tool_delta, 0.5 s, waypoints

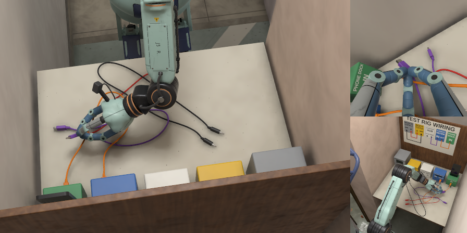R -249 1255 581, -84 49 -22, 33 79 51, 0, tips 0 -10 146, 7 2 147, -7 3 147. Base. Camera 1328, -1 90 45, 100 1 0

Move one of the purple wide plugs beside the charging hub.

R467501465525501443499t500501499i494498497m506498497 B500500500
